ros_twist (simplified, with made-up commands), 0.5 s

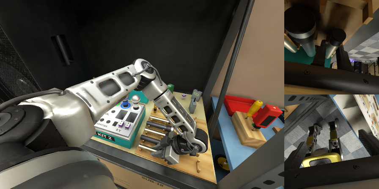R 281 -152 1166, 0 0 -100, 0 -100 0, 110. L 328 191 848, -26 59 -77, -92 -40 0, 21. Base. Head 43 35. Camera 104 60 1343, 59 56 -58, 68 -73 0

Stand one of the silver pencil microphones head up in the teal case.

right_twist: {linear: {x: 0.000, y: 0.000, z: 0.000}, angular: {x: 0.00, y: 0.00, z: 0.00}}
right_gripper: {position: 0.110}
left_twist: {linear: {x: 0.001, y: 0.000, z: 0.022}, angular: {x: -0.02, y: -0.01, z: 0.01}}
left_gripper: {position: 0.000}
cmd_vel: {linear: {x: 0.000, y: 0.000}, angular: {z: 0.000}}
head: {pan: 0.00, tilt: 0.00}
